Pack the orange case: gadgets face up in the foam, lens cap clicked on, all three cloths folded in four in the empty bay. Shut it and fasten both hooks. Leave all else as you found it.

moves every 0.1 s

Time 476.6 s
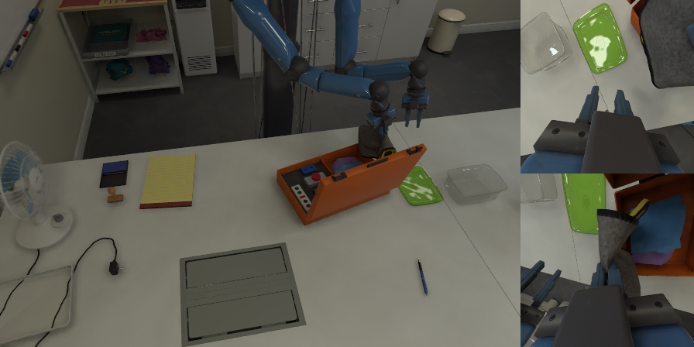C547 R621740524531595507413532463010e534687561 L656740540511595471411522539031e593713605

R486510495503499496500
R484510493502499496500
R484510493502499496500
R485510494503499496500
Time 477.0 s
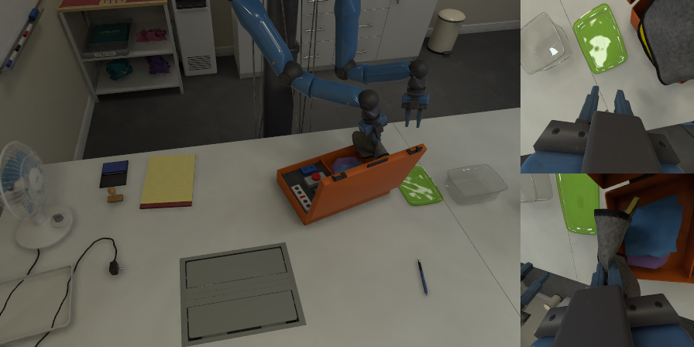C547 R615745521536593511415537463010e528692560 L656740540511595471411522539031e593713605

R485512494503499496500
R485512494502499496500
R486512494502499496500
R486512494502499496500
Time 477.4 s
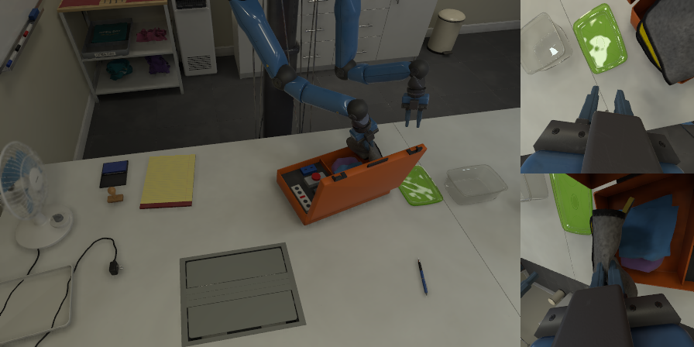C547 R608751519540590515417543463010e522695560 L656740540511595471411522539031e593713605

R485513494502499495500
R486513494503499495500
R487513494503500496500
R488513495502500496500
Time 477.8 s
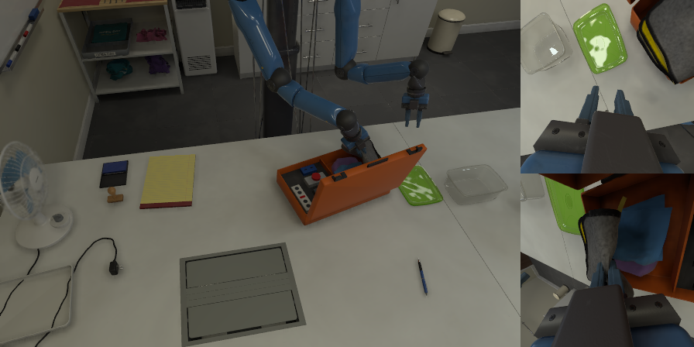C547 R602756516546587518420549465010e517698559 L656740540511595471411522539031e593713605

R487515496502499496500
R487515495503500496500
R491511496
R493507497501500498500
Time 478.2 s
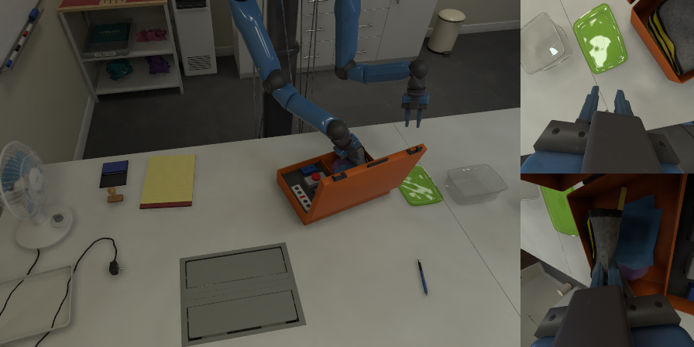C547 R597762514549585521423553466010e513699558 L656740540511595471411522539031e593713605

R497503499
R499501500501500499500
hold
hold
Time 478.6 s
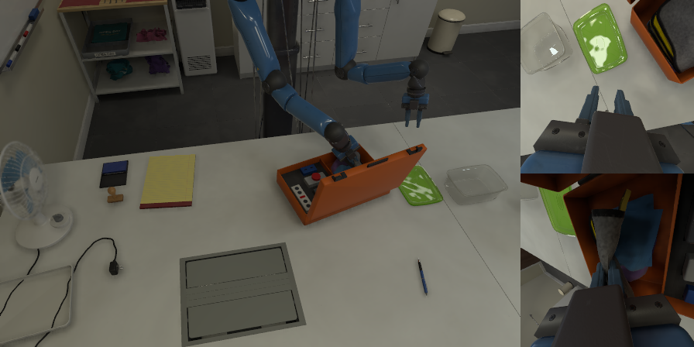C547 R596764513550584522423554467010e513699558 L656740540511595471411522539031e593713605

hold
hold
hold
hold
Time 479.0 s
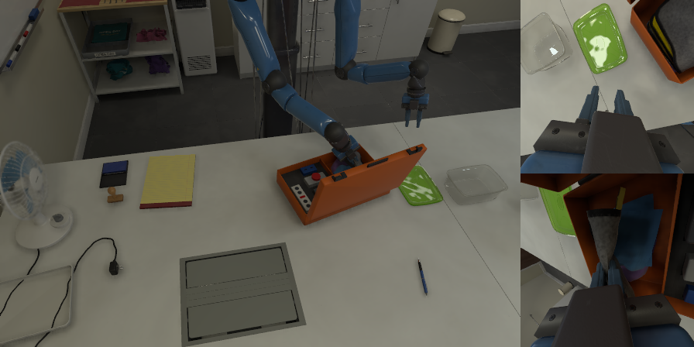C547 R596764513550584522423554467010e513699558 L656740540511595471411522539031e593713605

hold
hold
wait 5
R497503499
R494507497501500498500
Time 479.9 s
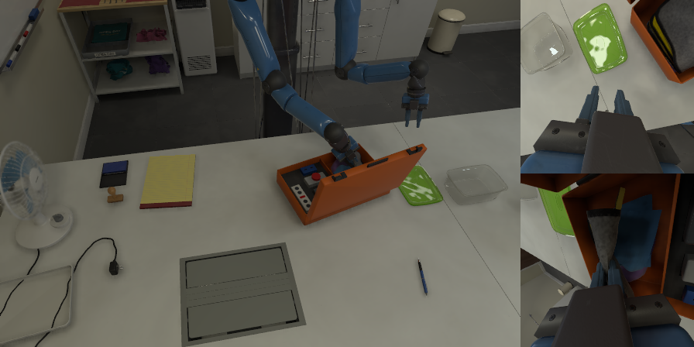C547 R595765513550584522423555467010e513699557 L656740540511595471411522539031e593713605

R490511496501500497500
R488514495501500497500
R488515495
R490515495
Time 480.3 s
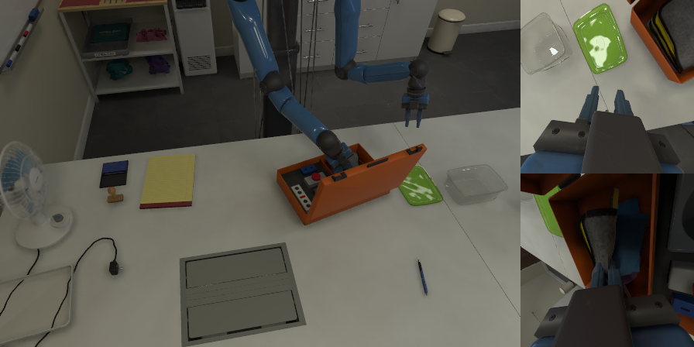C547 R590771511552582523425557467010e511699556 L656740540511595471411522539031e593713605

R492516497500500501500
R494516498
R495512498499500501500
R496508498
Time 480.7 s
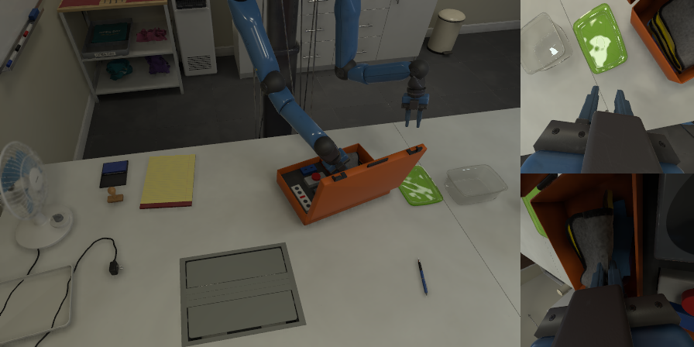C547 R588778509550584522423555467010e511698554 L656740540511595471411522539031e593713605

R498505499
hold
hold
hold
R500499501
